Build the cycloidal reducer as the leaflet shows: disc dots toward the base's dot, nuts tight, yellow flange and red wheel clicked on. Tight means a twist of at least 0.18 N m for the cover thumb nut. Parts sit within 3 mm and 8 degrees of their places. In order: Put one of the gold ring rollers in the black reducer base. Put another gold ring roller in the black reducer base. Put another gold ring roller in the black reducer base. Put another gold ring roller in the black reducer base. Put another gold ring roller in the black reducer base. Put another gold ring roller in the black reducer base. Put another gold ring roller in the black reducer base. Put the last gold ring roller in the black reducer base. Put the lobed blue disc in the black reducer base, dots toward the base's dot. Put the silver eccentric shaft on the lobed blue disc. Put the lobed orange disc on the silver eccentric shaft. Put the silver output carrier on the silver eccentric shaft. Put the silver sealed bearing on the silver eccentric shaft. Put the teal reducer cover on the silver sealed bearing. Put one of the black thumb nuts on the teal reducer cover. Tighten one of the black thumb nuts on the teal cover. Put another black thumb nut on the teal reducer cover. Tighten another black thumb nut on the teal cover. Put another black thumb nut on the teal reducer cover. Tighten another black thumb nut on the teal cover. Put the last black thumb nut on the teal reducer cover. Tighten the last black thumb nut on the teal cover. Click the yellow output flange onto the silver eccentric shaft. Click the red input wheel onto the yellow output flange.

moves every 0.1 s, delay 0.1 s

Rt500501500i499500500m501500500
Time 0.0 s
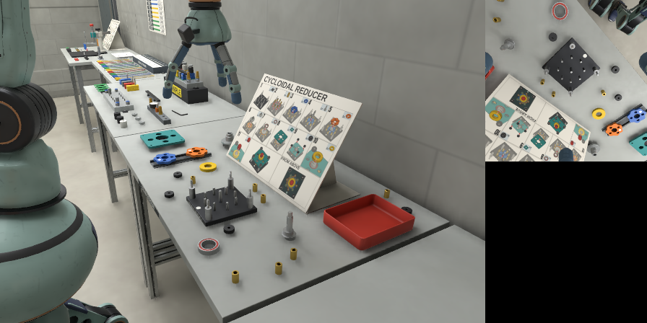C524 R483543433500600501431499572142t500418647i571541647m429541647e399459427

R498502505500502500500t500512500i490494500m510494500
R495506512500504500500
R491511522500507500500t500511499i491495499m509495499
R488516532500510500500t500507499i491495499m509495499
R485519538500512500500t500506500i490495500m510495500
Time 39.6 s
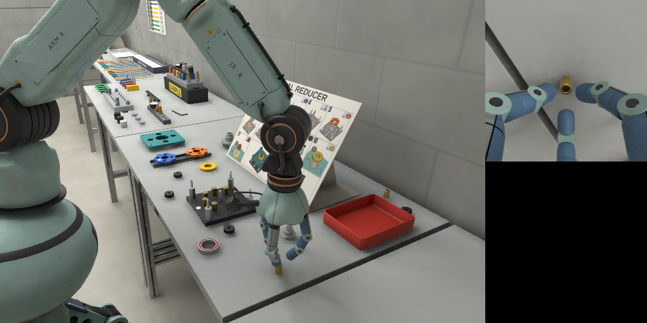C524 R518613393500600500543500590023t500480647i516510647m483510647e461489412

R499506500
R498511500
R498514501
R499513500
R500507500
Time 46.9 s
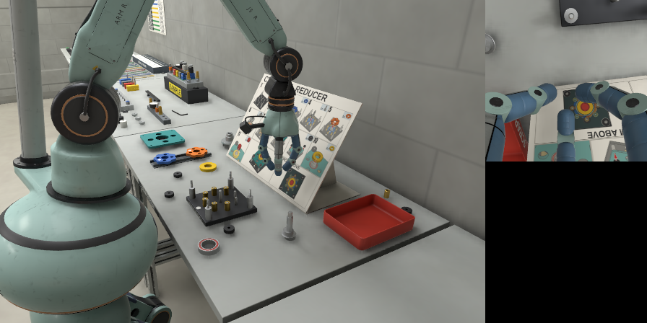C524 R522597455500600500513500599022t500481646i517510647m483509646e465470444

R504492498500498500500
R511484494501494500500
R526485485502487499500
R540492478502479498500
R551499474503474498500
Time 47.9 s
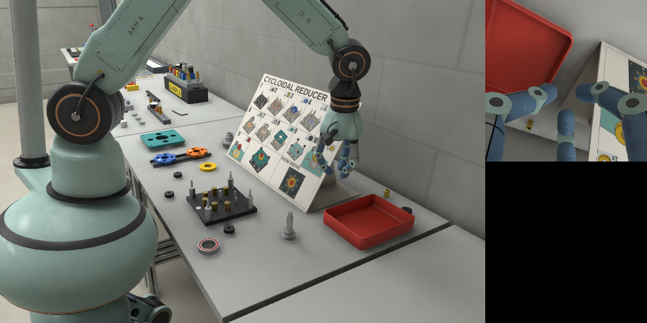C524 R555592442504600508454494589022t500481646i517510647m483509646e484481437

R553504532502468493500
R549505539502471492500
R542511538502475493500
R536517534502478494500
R522520522501487496500
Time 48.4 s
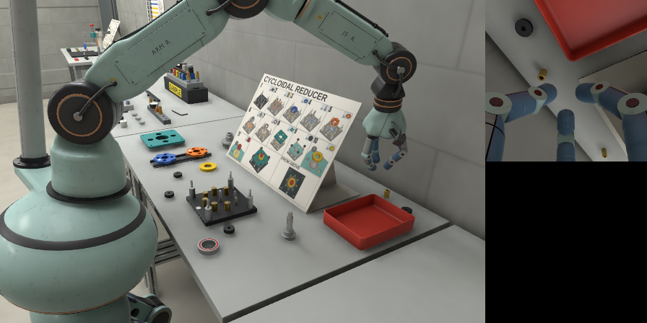C524 R586595458508598516410500544022t500481646i517510647m483509646e501501441

R509519511501494497500
R503511504
hold
R500501501
hold
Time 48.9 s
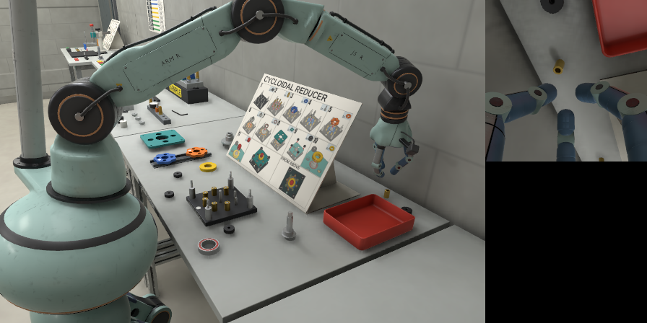C524 R592602464509598519405503532022t500481646i517510647m483509646e506510443

hold
hold
R503504501500506501500
R506509502501512502500
R508515503502517503500
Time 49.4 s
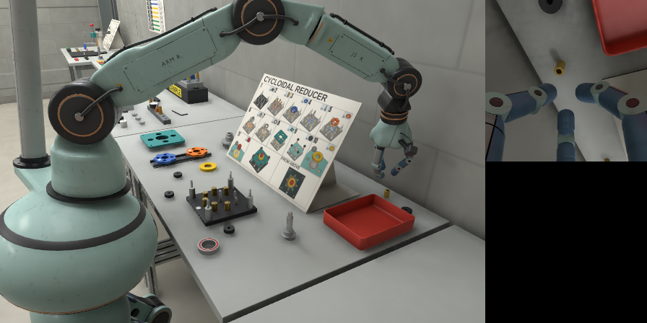C524 R593604465510598518408502538022t500481646i517510647m483509646e506511443

R510520504502521504500
R508519503502517503500
R505515502501510502500
R502508500500505500500
hold
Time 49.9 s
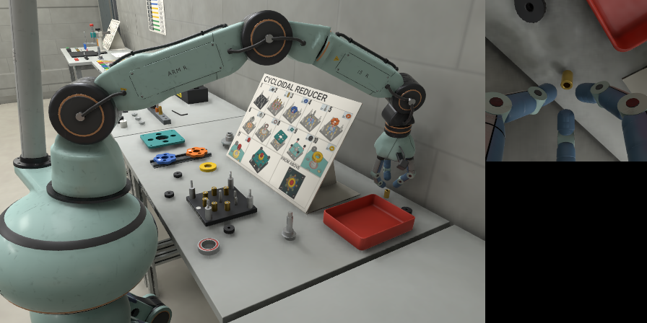C524 R597612466509598518421496562022t500481646i517510647m483509646e510520444

hold
R500506500
R501513500
R501515501
R500512500
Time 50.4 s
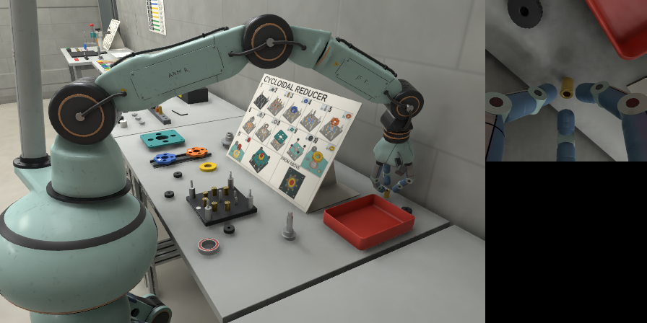C524 R597616466510598518422496562022t500481646i517510647m483509646e511522444

R499507500
hold
R500500500
hold
Rt500505500i495497500m504498500
hold
Rt500505500m504498500
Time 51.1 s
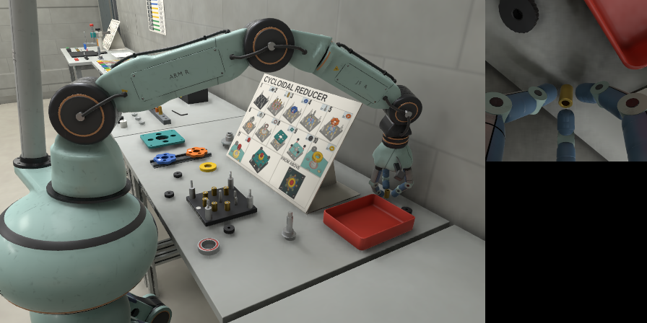C524 R597619466510598518422497562021t500482647i516509647m484509646e511524444

Rt500505500i495497500m504498500
Rt500505500i495497500m504498500
Rt500501499i498499499m501499499
Rt500504497i493496495m507496496
Rt500508495i488493492m512493493
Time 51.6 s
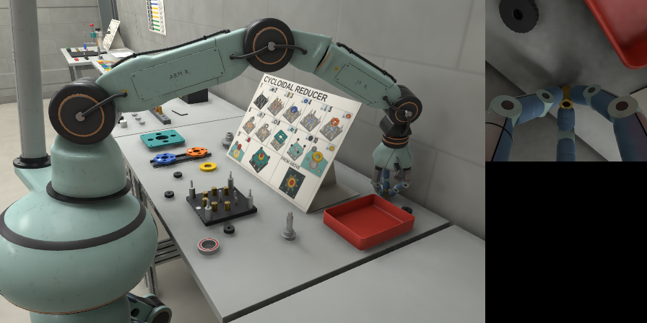C524 R597619466510598518422497562011t500487647i511507648m487507647e511524444

R500499500t500510495i486492492m514492492
R499490499i488493492
R495480496
R483474488500501501500
R470472479499502502500t500510495i488493493
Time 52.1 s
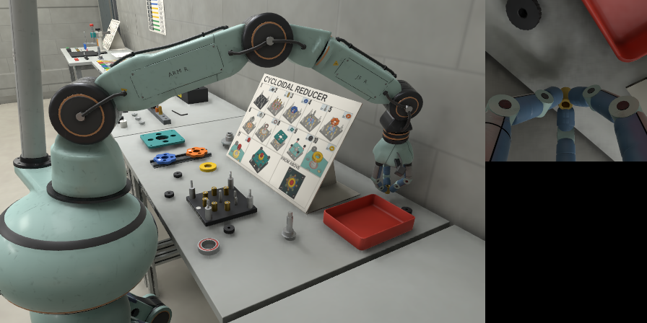C524 R596615466510598518422497562009t500488646i510506646m488506646e510520444

R459479471498503502500
R452488466497503503500
R449493465497503503500
R448494464497503503500
R447494466497503503500
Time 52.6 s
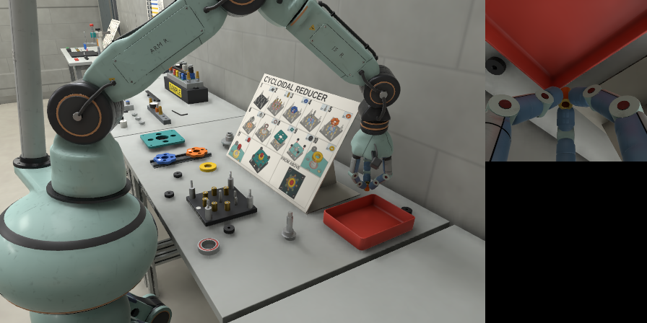C524 R574605450508599514425497566009t500488646i510506646m489506646e497495439

R446493469497503503500
R442493476497503503500
R439493485497504503500
R438493497496504503500
R438493509496503504500
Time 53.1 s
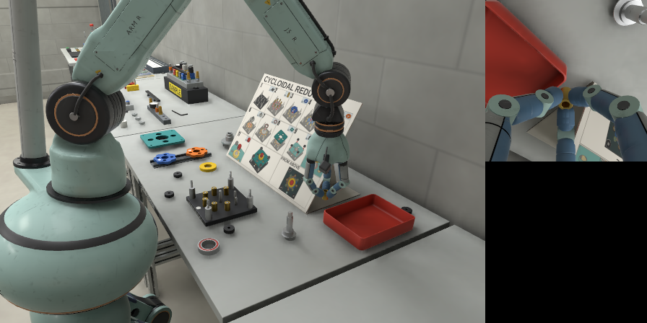C524 R544602434506599509430497571009t500488646i510506646m489506646e480478435

R440494519497503504500
R443494526497503503500
R445494529497503502500
R446497529498503502500
R453509526498503503500
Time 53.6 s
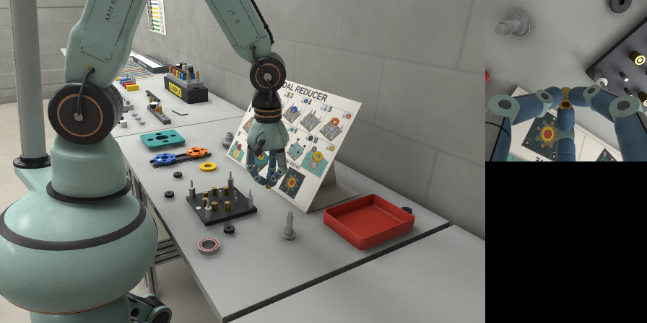C524 R512598444503600502434500576009t500488646i510506646m489506646e459466440

R464521520i489493494
R479525512500501502500
R491521505500501501500
R498512502
R499504500
